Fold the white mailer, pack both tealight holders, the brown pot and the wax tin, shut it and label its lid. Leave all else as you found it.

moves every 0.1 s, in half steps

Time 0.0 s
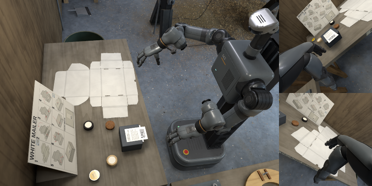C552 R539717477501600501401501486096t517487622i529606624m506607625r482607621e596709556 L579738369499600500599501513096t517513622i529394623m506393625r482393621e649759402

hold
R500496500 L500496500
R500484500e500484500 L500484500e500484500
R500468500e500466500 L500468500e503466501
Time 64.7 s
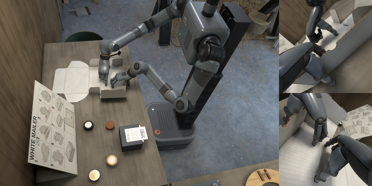C552 R473771491499600499489499401067t517488622i528600625m506544575r487541567e542713568 L499770479497600500600503497089t517504624i528400625m506397624r483400621e585724411

Lt500502500m500505502
Lm500506502
Lt500501500m500504502
Lt500496501i500502501m500504501r500505500
Rt500508502i498485503 Lt500495501i500503501
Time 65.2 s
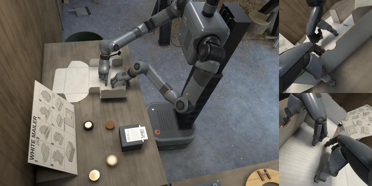C552 R473771491499600499489499401067t517488622i528600625m506544575r487541567e542713568 L499770479496600500600504497090t517505624i528400625m506397624r483403621e585724411

R500520504t501504500i499490502 L499524498
R500504507 L499526498
R497468518t501503500 L499528498
R494428529t500499501
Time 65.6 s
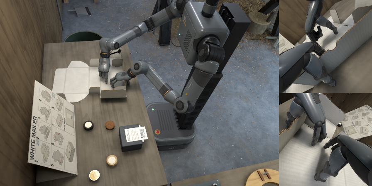C552 R474766493500600500489500401059t517492622i528591627m506544575r487541567e542713570 L498770479496600500600504497088t516505624i528402626m506398623r483405621e586724411

R493436523t500496501i501507499
R495476510t500496500i501513497
Ri501512497
R495504499i501507498
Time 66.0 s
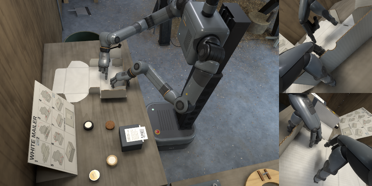C552 R474759495500600500489500401068t517488622i529601625m506544575r487541567e542711574 L498770479496600500600504497088t516505624i528402626m506398623r483405621e585724411

hold
hold
hold
R494506501
R492506502
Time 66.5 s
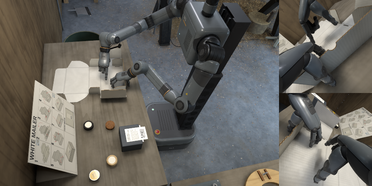C552 R473760495500600500489500401070t517487622i529606624m506544575r487541567e542711574 L498770479496600500600504497088t516505624i528402626m506398623r483405621e585724411

hold
hold
hold
R482486520500496500500t500504501i500495501
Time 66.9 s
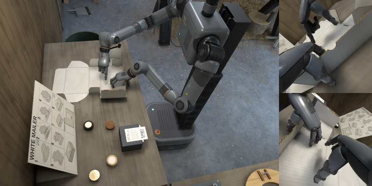C552 R473759496500600500490500401070t517488622i529605624m506544575r487541567e542711574 L498770479496600500600504497088t516505624i528402626m506398623r483405621e585724411

R468466540500492500500t500510501i499490501
R462458549499490498500t500512501i499489501
R462458549501490497500t500514500i499487500
R459464548502488499500t500513500i499488500
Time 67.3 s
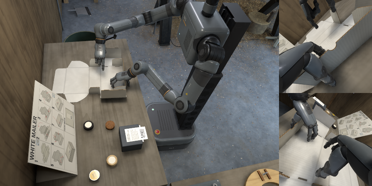C552 R466750506500600500497500400048t517502623i528590625m506544575r487541567e538705577 L498770479496600500600504497088t516505624i528402626m506398623r483405621e585724411

R451470546501488502500t500514500i499488500
R441482542499488503500t500514500i499488500
R436494537499486503500t500513500i499488500
R432502534500486504500t500510500i499488500
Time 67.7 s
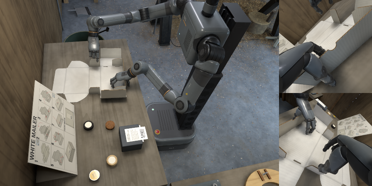C552 R454746515497600499507500400024t517518623i526575625m506544575r487541567e531698574 L498770479496600500600504497088t516505624i528402626m506398623r483405621e585724411

R434508530500488504500t500507500i500495500
R458528519500492504500t500495500
R484548505t500506499i499489498m500500499r500500499
R496560500t499500500i500498500m500501500r500499500
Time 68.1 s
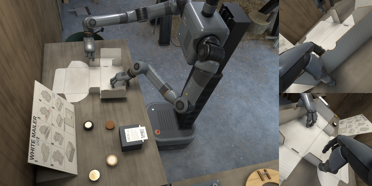C552 R447752519495600499512500401017t517522623i525566624m506544575r487541566e526694567 L498770479496600500600504497088t516505624i528402626m506398623r483405621e586724411

R496558500502500499500t500507499i499494499m500500499
R495544499t502519495i499484494m500500497r500500498
R496526500t500500501i500503500m500500501r500501500
R496514500m500500501
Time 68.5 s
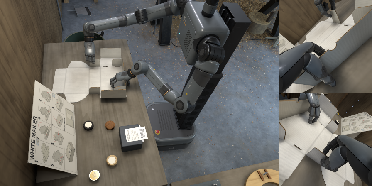C552 R447759519495600500512500401005t517531622i525561623m506544574r487540566e526695563 L498770479496600500600504497088t516505624i528402626m506398623r483405621e586724411

R496508500r500500501
hold
Rt500499500
Rt500506500i500499501
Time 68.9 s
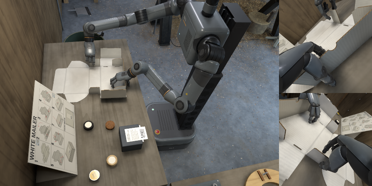C552 R447760519495600500512500401016t517524624i526569624m506544575r487540566e526695563 L498770479496600500600504497088t516505624i528402626m506398623r483405621e585724411

Rt500508500i500497501
Ri499496500
Rt500506500i499494500
Rt500506500i499494500
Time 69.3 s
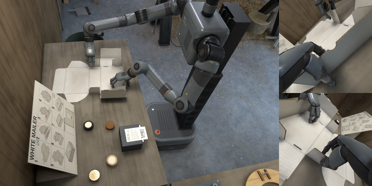C552 R447760519495600500512500401005t517532624i525564625m506544575r487540566e526695563 L498770479496600500600504497088t516505624i528402626m506398623r483405621e585724411

Ri499494500
Rt500506500i499493500
Rt500506499i499493499
Rt500506499i499493499
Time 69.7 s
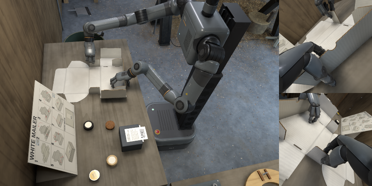C552 R447760519495600500512500401000t517538624i524556625m506544575r487540566e526695563 L498770479496600500600504497088t516505624i528402626m506398623r483405621e585724411

Ri499494500
Ri500497499
Rt501510497i499491496m500500498r500500498
Rt502516494i499485492m500500497r500500497
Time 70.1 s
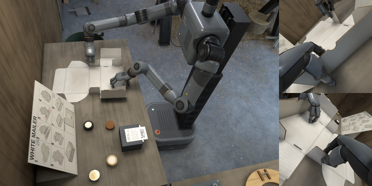C552 R447760519495600500512500401000t516540624i524555625m506544574r487540565e526695563 L498770479496600500600504497088t516505624i528402626m506398623r483405621e585724411

Rt503517493i499484492
Rt503517493i499483492m500500497r500500497
Rt502516494m500500497r500500497
Rm500500497
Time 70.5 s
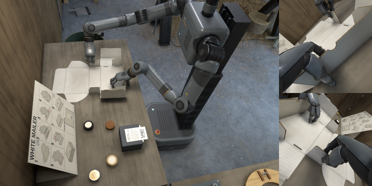C552 R447760519495600500512500401000t516541623i524555625m506544570r487540562e526695563 L498770479496600500600504497088t516505624i528402626m506398623r483405621e585724411

Rm500500497r500500497
hold
Rm500500497r500501497
hold
Rm500500497r500501498
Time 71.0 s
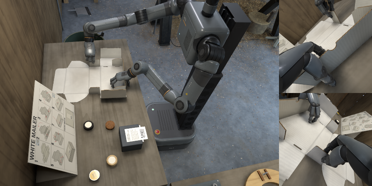C552 R447760519495600500512500401000t516541623i524555625m506544566r487541558e526695563 L498770479496600500600504497088t516505624i528402626m506398623r483405621e585724411

hold
hold
Rm500501499r500501499 L496502500500500500500
hold
R497500499 Lt501495501
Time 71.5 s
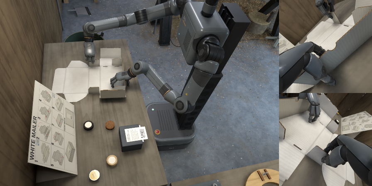C552 R446760519495600500512500401000t516541623i524555625m506545564r486542556e526695563 L498770479495600500600505498086t516504624i528403626m506400625r483405621e586724411

Li500501500m500501500
hold
hold
L500500500500500500500
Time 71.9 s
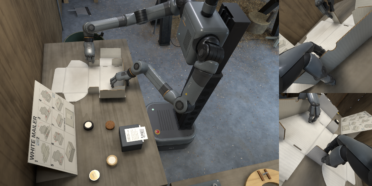C552 R447760519495600500512500401000t516541623i524555625m506545564r486543556e526695563 L498770479495600500600505497084t516503625i528404626m506400625r483405621e586724411

hold
Lm500501500
Lr500501500
L500500500
Lt500497500
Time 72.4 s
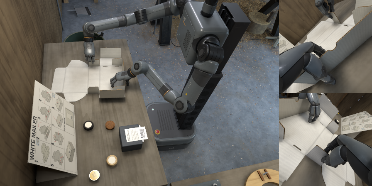C552 R446760519495600500512500401000t516541623i524555625m506545564r486543556e526695563 L498770479495600500600505497082t517501625i528404626m506401625r483406621e586724411

Li500501500
Lm500501500
hold
R507494500498500501500 Lt500501500i500498499m500499500r500498500
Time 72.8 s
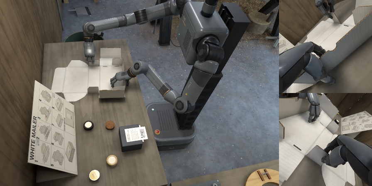C552 R446760519495600500512500401000t516541623i524555625m506545564r486543556e526695563 L498769479495600500600505497080t517500625i528405626m506402625r483406621e586724411

R514488503499500503500 Lt500506499i500496499m500498500r500495500
R522486505500500507500 Lt500508499i501494499m500497500r499493500
R526486505499500510500 Lt500507499m500497500
R533486504497498511500 Lt501504499m500497500
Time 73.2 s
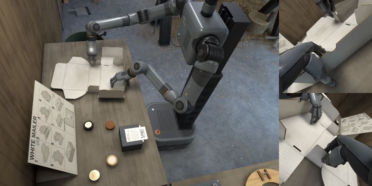C552 R450757520490599500511501401000t516541623i524555625m506545564r486543556e531700572 L498769479495600500600505497092t516508623i529399625m506400625r483399621e586724411

R534486503497498514500 Lt501502500
R537490503497500518500
R539494502495500522500 Lm500497500
R540498501494498525500 Lt501498501
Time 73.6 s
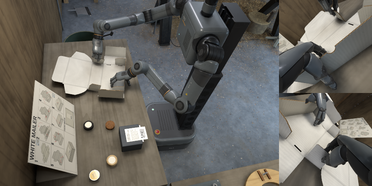C552 R457755521476597498511501401000t516540623i524555625m506545564r486543556e542706583 L498769479495600501600505497096t516511622i529398625m506398625r483399621e586724411

R540502501496498528500 Lt501497501
R540506501496498528500t504517493 Lt501496501i500501500r500502500
R539510500494498529500 Lt500492502i500504501m500503500r500505500
R538512501494498532500 Lt500498501i500500499m500502500r500499500
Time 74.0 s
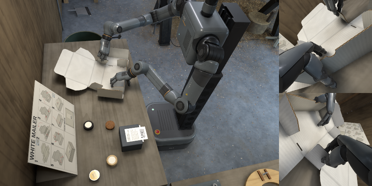C552 R464756522456589496511501401000t517539624i524555625m506545564r486543556e555711592 L498769479495600501600505497093t516508623i528400625m506397625r483401621e586724411

R538516501495498534500 Li500499500
R536524502496498533500
R532530502496498533500 Lt501499500
R527536502496498533500
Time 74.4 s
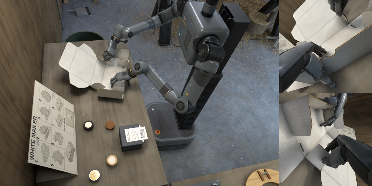C552 R469756521433574492511500401000t514539623i524555625m506545564r486543556e570715596 L498769479495600501600505497093t516509623i529399625m506399625r482398621e586724411

R524540504496498533500t505518494 Lt502499501
R519538505498498532500
R516534504498498527500
R511536503498500520500
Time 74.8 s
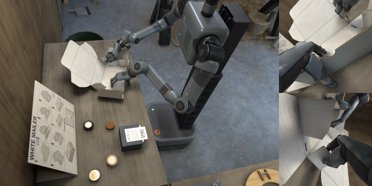C552 R472758521417555490512499401000t512539623i524554624m506545564r486543556e581719596 L498769479495600501600505497093t517508623i529399625m506399625r482398621e586724411

R507544503500500512500
R501542502501498506500
R498540501
R497542502 Lt500499500
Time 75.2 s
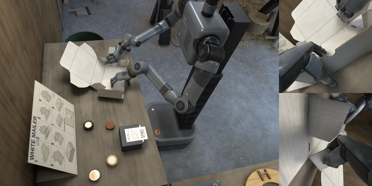C552 R472761521413548490512499401000t511538623i524553624m506545563r486543556e583719595 L499769479495600501600505497093t517508623i529399625m506399625r482398621e586724411

R495544503
R494544506
hold
hold
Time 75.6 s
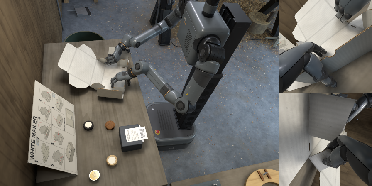C552 R471761520413547490511499401000t510538624i524552624m506546563r486543556e582720595 L499769479495600500600505497092t517508623i529399625m506399625r482398621e586724411

Lt500499500
Lt500497500
Lt500496500
hold
hold
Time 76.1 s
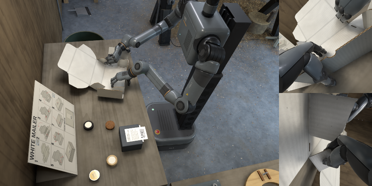C552 R471761521413548490511499401000t510538624i524552624m506546563r486543556e582720594 L499769479495600500600505497089t517504623i529399625m506399625r482398621e586724411

hold
hold
hold
hold
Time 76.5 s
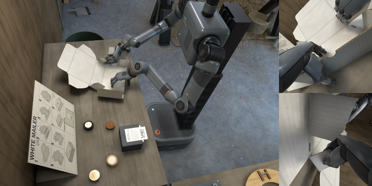C552 R471761521413548490511499401000t510538623i524552624m506546563r486543556e582720595 L499769479495600500600505497089t517504623i529399625m506399625r482398621e586724411

hold
hold
hold
hold
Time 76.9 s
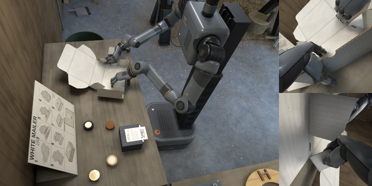C552 R471762521413548490511499401000t510538623i524552624m506546563r486543556e582720595 L499769479495600500600505497089t517504623i529399625m506399625r482398621e586724411

hold
hold
hold
hold
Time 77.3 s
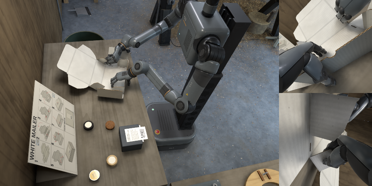C552 R471762521413548490511499401000t510538623i524552624m506546563r486543556e582720595 L499769479495600500600505497089t517504623i529399625m506399625r482398621e586724411

hold
R502536508
hold
hold
hold
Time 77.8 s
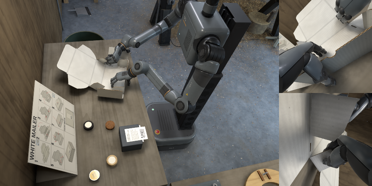C552 R471762521413548490511499401000t510538623i524552624m506546564r486543556e582720595 L499769479495600500600505497089t517504623i529399625m506399625r482398621e586724411

hold
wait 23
R502524508t506513496i499491496 L498522497499512487500
R502512508t502503499i500498499m500500501 L500538493499522482500
R501498509t500499500i500501500m500500501 L503540489498526485500
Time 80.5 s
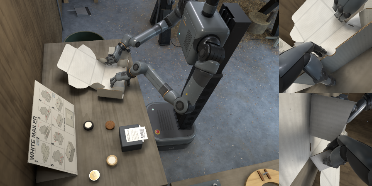C552 R471762521413549490511500401000t510538623i524554624m506545563r486543556e582719595 L498770478498600500599502490088t518504623i529399625m506400623r482398621e584723409

R498482508t500498500 L507546489498524485500
R490460511t499498500i500501500 L509552492498516485500m500498503
R482452513500500496500t499497500i500502500 L511558496500508484500t499499500
R476458510501506474500t502492500i501508500m500499502r500499502e472492503 L511560498499504482500i500502500m500498504
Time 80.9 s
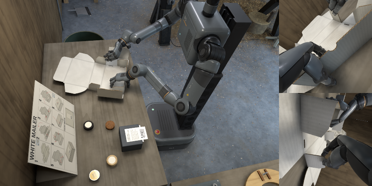C552 R472755523414550489512500401000t510535624i524555624m506546564r486543556e581716599 L498770477497600499598502480089t518504623i529397625m506399622r482398621e584721406

R470470504501510451500t504488500i501514501m500499506r500499505e447496490
R468476501502510441500t505490500m500498507r500500506e426488489 Lt498499500i500503500
R497516499500496516500t505494500m500499507r500499505e521504504 L490506499499500498500m500498505
R507528500m500500505r500499505e555510506 Li500502501
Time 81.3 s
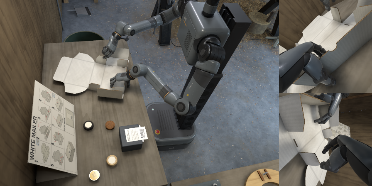C552 R468751524424565493509499400015t514524624i525568625m506544571r487542562e575716598 L498770477496600499598504480088t517503623i528400624m506398625r482398621e585721406

Rr500499504e530504503
Rm500500502 L504510500500502493500i500499500
R501502497 Lm500503501
R498502497 L501508497
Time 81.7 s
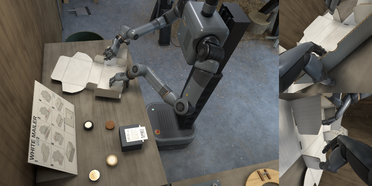C552 R470752524419558491510499400016t516523624i525569625m506544575r487541566e578717598 L497770477495600499598505480090t516503623i528400625m506393626r482398621e585721406

L501506497m500506500
hold
R490490503499502491500 Lm500507499
R475470508501506474500 Lt501500500m500507499
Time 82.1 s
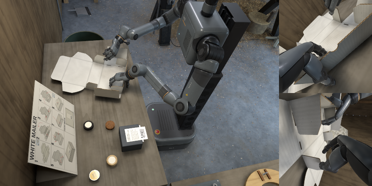C552 R469751524421560492509499400016t516523624i525569625m506544575r487541566e577716598 L497769477496600499598504480089t516503623i529399625m506396626r482398621e584721406

R462464511501508455500 L501506497
R459480506501510443500 Lm500505499
R460494503502510438500 Lm500503500
R463500501501512436500 L500504500
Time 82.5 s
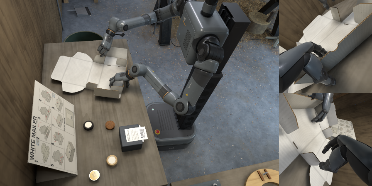C552 R461747526449586498501498400016t516523624i526569625m506544575r487541566e559710596 L497770477497600499598503480087t518503623i529399625m506401624r482398621e584721406

R465498500500512434500
R462500499500512434500 Lm500501500
R471510499501508451500 Lm500500501
R487526498502504476500
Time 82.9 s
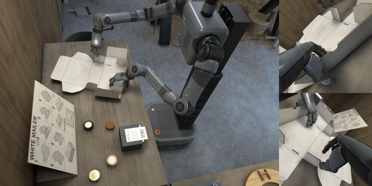C552 R455748527491600500492499400016t516523624i526569625m506544575r487541566e540702585 L497770477497600499598503480087t518503623i529399625m506401624r482398621e584721406

R498538501 Lm500499500
R501540502 Lm500499500
R501536502 L502506499m500499500
R500528500
